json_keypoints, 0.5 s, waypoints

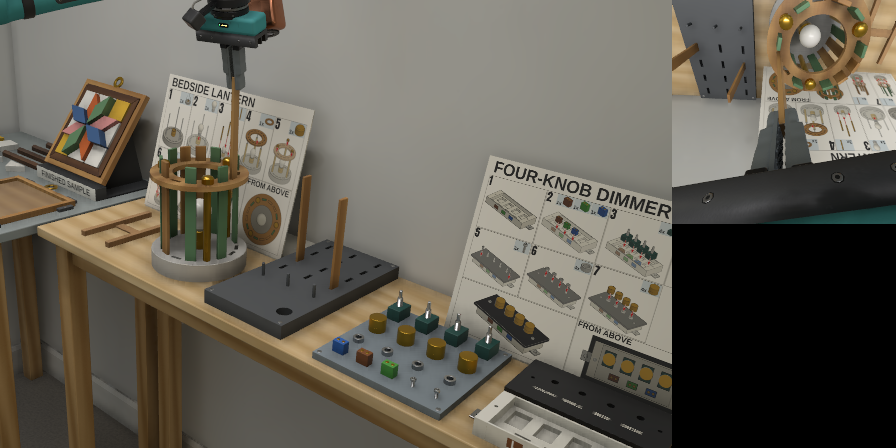R 669 -282 362, 22 3 -98, -13 99 0, 5. Camera -409 -1043 619, 83 42 -36, 47 -88 7
{"arm": {"points": [642.7, -285.7, 478.5, 670.6, -294.7, 361.5, 667.4, -270.0, 361.5]}}

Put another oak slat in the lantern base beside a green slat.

{"arm": {"points": [642.8, -283.5, 381.2, 670.2, -290.9, 264.2, 667.6, -271.1, 264.1]}}
